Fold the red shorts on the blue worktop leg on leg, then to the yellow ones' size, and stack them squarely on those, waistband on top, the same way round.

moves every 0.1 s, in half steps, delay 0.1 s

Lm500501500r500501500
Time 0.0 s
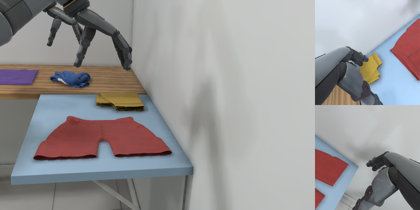C519 R466547456501600500598499522096t517487622i529606624m506607625r482607621e414533373 L415555564499600500402499478096t517513622i529394623m506393625r482393621e323563580

R503502502t500501500i500499500m500499500r500499500 L505500498i500501500
R508504507 L512502495
R517510514t500502500m500499500r500497500 L526506490t500496501i500502501m500502500r500502500
R526516519t500503501i500497501r500499500 L541510484t500490503i500505502m500504501r500505500
R536522527t500506501i499494501m500495500r500495500 L556516481t500497501i500504501m500504500
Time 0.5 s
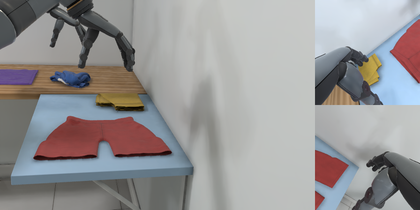C519 R469548458501600500598499522096t517489622i529605624m506606625r482604621e415533374 L419556562499600500402499478096t517510623i529396624m506395625r482395621e325561580

R544528531m500494500 L568522476t500498501i500502501m500500499r500501500
R549536536t500507501i499494500r500495500 L575526473t500498500i500503500m500504500r500504500
R548540538t500505500i500495500m500495500r500495500 L576530471t500499500i500498499m500501500r500505500
R547544535t500506500i500495500m500495500r500495500 L575534473t500489502i500504501m500504501r500505500
R545544534t500505500i499495500m500495500r500495500 L569538474499500497500t500498500i500500499m500502500r500502500
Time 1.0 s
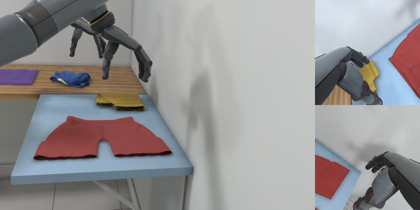C519 R481557467500600500598500522082t517498623i528595625m506599625r483598621e418535384 L437563556499600500402499478089t517505624i528401625m506399625r483402621e338558579

R543546533t500506500i499495500m500495500r500495500 L566540475t500497500i500503500m500505500r500505500
R540548531t500506500i500495500m500494500r500495500 L563542478t500500499i500502499m500505500
R539552529t500506500i500495500m500495500r500495500 L560544478t500494499i499507500m500509500r500505500
R537554528t500505500i499495500m500495500r500495500 L556544481t500498500i500504500m500505500r500505500
R535554524t500505500i499495500m500495500r500495500 L551546483t500497500i499507500m500505500r500505500
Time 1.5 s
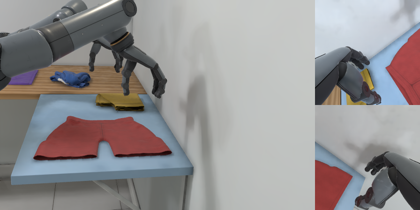C519 R492571476500600500598500522066t517507623i527587625m506590625r484590621e420540396 L455574550499600500403499478073t517498624i528407625m506408625r483408621e352563573

R533554523t499505500i500495500m500495500r500495500 L547548485t500497500i500504500m500505500r500505500
R530554524t499505500i500495500m500495500r500495500 L544548486t500491500i499508500r500505500
R528558520500500500500t500504500i500496500m500495500r500495500 L541550488i500504500m500505500r500505500
R527560517t500504500i500496500m500495500r500495500 L538552489t500492500m500505500r500505500
R524560518t500504500i500496500m500495500r500495500 L535554490t500498500i500504500m500505500r500505500
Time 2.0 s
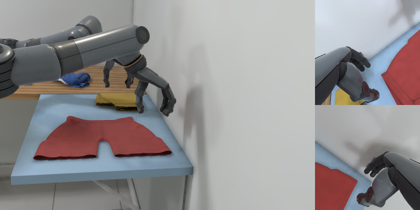C519 R501586482500600499598501522051t517513623i527580625m506583625r484582621e421545407 L467588546499600500402499478058t517490624i527415625m506415625r484416621e361567567

R523560517i500496500m500495500r500495500 L530556491t500498500m500505500r500505500
R520564513t500499500i500499500m500499500r500495500 L524560493t500498500m500505500r500505500
R515562510t501510499i500494499m500497499 L518556496i500505500m500505500r500504500
R511554509t500502500i500498500m500497500 L515548497t500497500m500505500r500503500
R509538505t500505500i500497500m500498500 L511536497t499497500i500505500r500502500
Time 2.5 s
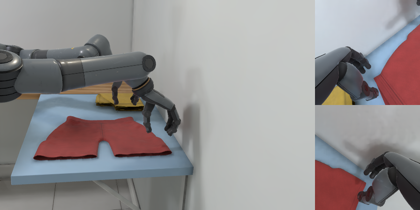C519 R506603486500600500598501522039t517520623i526574624m506577624r485575621e419550417 L474603545499600500402499478048t517486624i526421625m506423625r485423621e365573562

R505524503t501511498i499494499m500495499 L505524498t499496500
R502512501t500498500i500501500m500499500 L502512501t500494499i500505499m500502499
L500504500t501486498i499509499m500504499
Lt500499500i500500499m500499500
Li500497500m500499500
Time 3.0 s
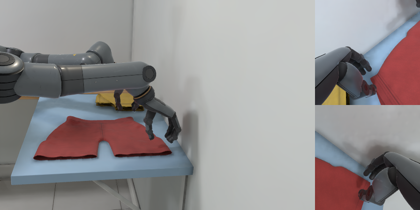C519 R507608486500600500598500522037t517520623i526574624m506574624r485575621e418552421 L476608544500600500402500478031t517476623i526430624m506427624r485425621e365575560

R500500500 Lt500504500i500497500m500500501r500502500
R501504498 L498504499t500503500i500498500m500499500r500499500
R502508497 L498508499t500501500m500499500r500501500
R503514495 L499514497t500503500i500498500m500498500r500498500
R506520494 L499520497t500501500i500499500m500499500r500499500
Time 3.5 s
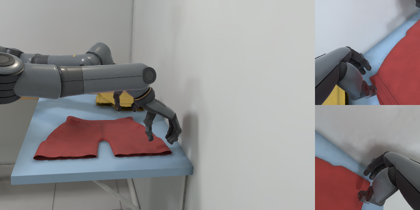C519 R508609486500600500598500522039t517519623i526574624m506575624r485575621e417552421 L475609544500600500402500478039t517481624i526425624m506425625r485425621e365575560

R506522494 L497522496t500502500i500499500m500499500r500498500
R504522493i500501500 L497522496t500501500r500499500
R503520495 L499520497499502497500t500502500i500499500m500499500r500499500
R506516494 L498516499t500501500
R504510497 L498510499500500500500
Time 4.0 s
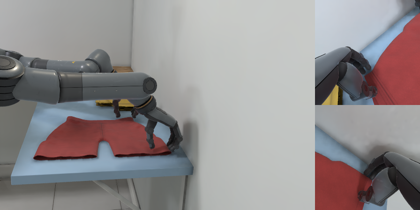C519 R509615484500600500598500522040t517519623i526575624m506575624r485575621e417554423 L475615543501600500402501479043t517483624i526424624m506424625r485423621e364578559

hold
hold
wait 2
R498500499
R498502499 L500502500
R500506500 L500504500
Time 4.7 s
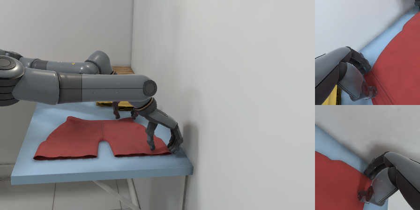C519 R509615484500600500598500522040t517519623i526575624m506575624r485575621e416554424 L475615543500600500402500478043t517483624i526424624m506423625r485423621e363578559

R500506500 L500508500
R500506500 L499508502
R501506498 L500506500
R500506500 L500506500
R500506500m500501500 L500506500
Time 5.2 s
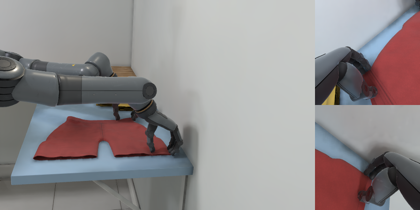C519 R509617484500600500598500522040t517519623i526575624m506575624r485575621e416555425 L475617543500600500402500478043t517483624i526424624m506423625r485423621e363579559

R500508500 L500508500
L500508500
Rt500499501m500501501 L500508500
L500508500
L500510500
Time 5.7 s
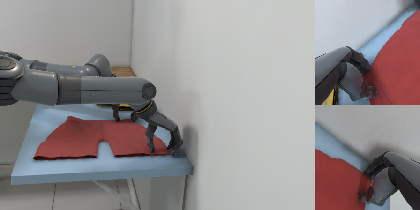C519 R509617484500600500598500522040t517519623i526575624m506575624r485575621e416555426 L475618543501600500402501478043t517483624i526424624m506423625r485423621e363579559

hold
Lt500501500
Rt500498500
Rm500501500
Rt500500499i500498500m500499500r500499500 Lr500502500
Rt500505499r500495500 Lt501492499i500504500m500502499r501506500
Rt501511498i500495499m500497499 Lt501485498i499508499m500505499
R501510498t501516497i499493499m500496499 L500510500t502479496i499510499m500506499
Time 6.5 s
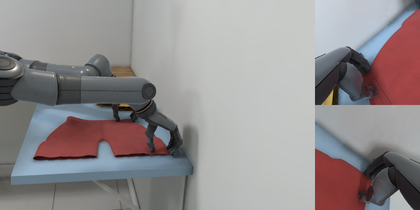C519 R509617484500600500598500522037t517521623i526574624m506574624r485572621e416555426 L475619543500600500402500478039t517480623i526426624m506424624r485427621e363579559

Rt501518496i499491498m500495499r500498500 Lt502480495i499511498m500507499r500503500
R501508498t501516496i499492498m500495499r500497500 Lt501488498m500506500r500504500
R501508498t500507499i500496499m500496500r500496500 L502508501t500499501i500504500r500505500
Rt500498502i500500501r500496500 L500508500t499505503i500500501r500505500
Rt499494503m500500502r500496500 Lt499506502m500501501r500505500
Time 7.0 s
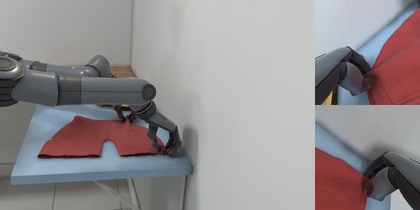C519 R509618484500600500598500522008t518540619i525564622m506567622r486567621e416555425 L475619543501600500402501478010t518462620i525437623m506433623r486433621e363580558

R500508500t499493502i500501501r500497500 Lt499505502m500501501r500504500
Rt499494502m500500501r500497500 L500510500t499505502i500499501r500504500
Rt499494502i500501501m500500501 L500512500t499505502
Rt500494502
Rt500493502i500502501m500502501r500502500 Lt499507501i500497500m500499500r500497500
R501512498t500490502i500503500m500503501r500505500 Lt499510501i501494500m500496500r499492500
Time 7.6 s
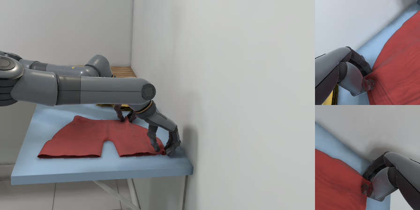C519 R509617484501600500598499522014t517535622i525566624m506566624r486563621e416555426 L475619543501600500402501478014t517466622i525436624m506434624r486439621e363580558

Rt499489502i500504500m500504501r499507500 L499512502t499512501i501493500m500494500r499490500
Rt499489501m500505501 Lt500511502i501494501m500495501
R501512498t499489501 Lt500510501i500496501m500496501
R501510498t499490501m500504501 L500512500t500509501
Rt499492501r500501500 L500512500t500509501
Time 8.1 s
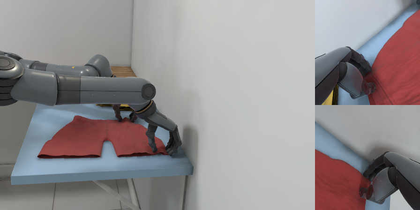C519 R509617484500600500598500522028t517525623i526570625m506569624r485570621e416555426 L475619543501600500402501478030t517475623i526428625m506428625r485429621e363579558

Rt500497501m500502501r500498500 Lt500504501r500502500
Rt501508499i500496499m500498500r500495500 Lt501494499i500504499m500502499r500505500
Rt502518496i499491498m500496499 Lt501484497i499508498m500505499
Rt503526493i499487497m500493498 L500510500t502477494i499513497m500507498
Rt502523492i499488497m500493498r500498500 Lt503475492i499513497m500507498
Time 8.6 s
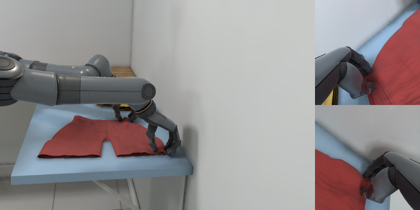C519 R509617484500600500598500522016t518533621i525564623m506567623r486566621e416555426 L475619543501600500402501478020t517468622i525433623m506431624r486433621e363579558

Rt501514495m500494499r500497500 L500508500t502481493i499512497m500507498r500503500
R498508499t500503499i500496499m500497500r500496500 Lt501493498i500506499m500504500r500504500
Rt500498501i500499500m500499501r500496500 L499508502t500499501i500504500r500504500
Rt499495502r500497500 L500510500t500502502i500503500m500502501r500504500
R501510498t499494503i500501501m500500501r500498500 Lt499504502i500502500
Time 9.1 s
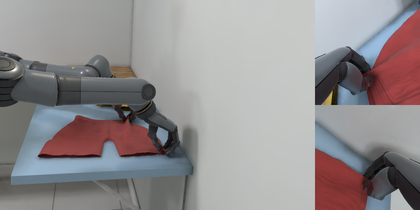C519 R509618484501600500598500522001t518544619i525560623m506562622r486561621e416555425 L475619543501600500402501478004t518457619i525438623m506436623r486437621e363580558

Rt499494503i500502501 L500512500t499504501i500501500r500502500
Rt499493503i500503502m500502502r500501500 Lt499505501i500499500m500500501r500499500
Rt499490503i500504501m500503502r500504500 Lt499509502i500497501m500498501r500496500
Rt499488503i500504501m500504502r500505500 Lt499511502i500495501m500497501r499494500
Rt499488502r500504500 Lt499510502i500495501m500497501
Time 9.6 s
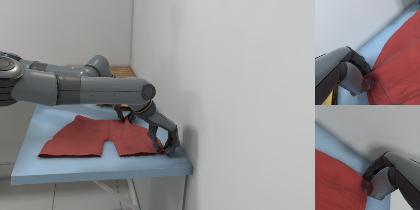C519 R509617484501600500598499522008t517538621i525563624m506562624r486562621e416555426 L475619543501600500402501478011t517464622i525438624m506437624r486437621e363580558

R503512499t499489502m500504501 Lt500509502i500495501m500497501
Rt499491502i500499500m500502501r500499500 L499512502t500504502i500498501m500499501r500503500
R501512498t500495502i500499500r500497500 Lt501497500i500503500m500501500r501506500
Rt500503500i500496499m500499500r500494500 Lt501490498i499507498m500503499
R501512498t501510497i500494498m500497499 Lt501487496i499509497m500505498r500504500
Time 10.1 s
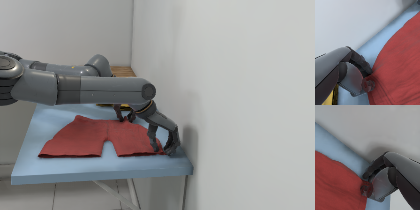C519 R509617484500600500598500522016t517532623i525564625m506564624r486563621e416555426 L475619543501600500402501478018t517469623i525435625m506435625r486437621e363580558

Rt501516495i499491497m500495498 L502512501t501487496i499507498
Rt502519493i499490497m500494498 Lt501488496i499507498m500504499
Rt502519492i499489496m500494498r500499500 Lt502485494i499509497m500505499r500501500
Rt503521490i499487495m500492498r500499500 Lt503477489i499514495m500508498r500501500
Rt503523488i499485494m500492497r500498500 Lt503476488i499516494m500509497r500502500
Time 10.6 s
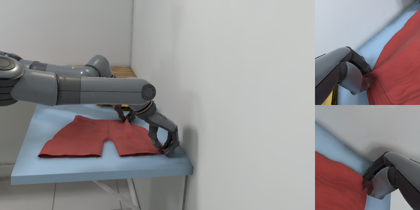C519 R509618484500600500598500522000t518543620i524557623m506560623r486558621e416555426 L475619543501600500402501478003t518459621i525441623m506439623r486441621e363580558

Rt503524487i499484493m500491497r500498500 Lt504474487i499517494m500510497
R501510498i499483493m500491497r500498500 Lt504474486i499518492m500510496r500502500
Rt504525487m500490497r500498500 L499512502t504473486m500511496r500502500
Li498519492r500502500
Rt504526486i499482492m500490496r500498500
R500512500m500489496
Lt504472486m500512496r500501500
Lt504472485
Ri498481492 Li498520491m500512495
R501510498t504526486r500499500 Lr500501500
L500512500t505472485
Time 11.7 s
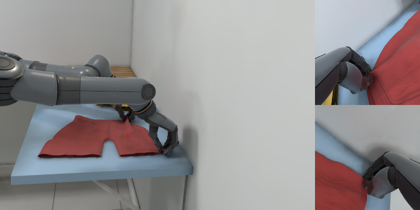C519 R509617484501600500598499522000t518544620i524557624m506558624r487554621e416555426 L475619543501600500402501478001t517458621i525441624m506440624r487446621e363580558

Rt504527485
Rm500489495
hold
Ri498481491
R498508499 L499510502
R498502499 L499508502
R499496497 L499506502
R497488498502500501500 L497502501500500504500
R494478499 L496496500
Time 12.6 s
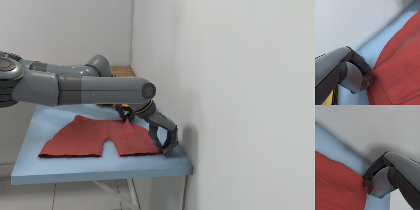C519 R509617484500600500598500522000t518544620i524557624m506558624r487553621e416555424 L475619543501600500402501478001t517458621i525441624m506440624r487446621e363580559

R492472498 L496492500
R488466498 L496486500
R486462497 L493482501
R482458495 L491480500
R476458494 L491482500
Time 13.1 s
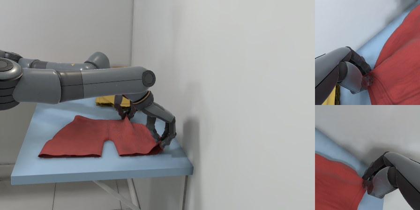C519 R507609483500600501598500522000t518544620i524557624m506558624r487553621e419553416 L474616543499600500402499478001t517458621i525441624m506440624r487446621e363579559

R472458493500502500500 L491484500501500498500
R469458494501502498500 L489484499
R467462493501500498500 L488486498499500497500
R465466492499498497500 L486486497500500496500
R464472491500500496500 L485488498500500496500
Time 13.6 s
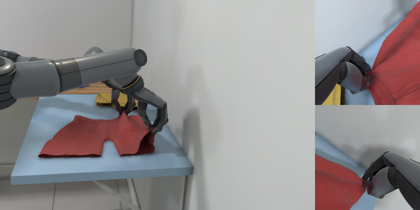C519 R499598482502600501598498521000t518544620i524557624m506558624r487553621e420550404 L471612543501600500402501478001t517458621i525441624m506440624r487446621e361578561

R463474493500500496500 L485488498500500496500i498521491
R461476492501500494500 L483490497501500494500
R457478490501500494500 L481490497502500492500
R455480491502500492500e495502460 L479490497502500492500m500513495
R453480490503500490500e494502462 L480490496503500490500t505471485
